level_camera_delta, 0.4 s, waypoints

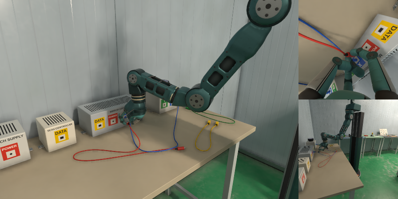R -97 438 906, -37 83 43, -52 -56 64, 21, tips 0 29 105, 13 7 150, -11 6 149. Base. Camera 1324, 0 33 94, 100 0 0

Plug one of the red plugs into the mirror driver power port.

R462511508500499499485t500500500i481489487m518489486 B500500500
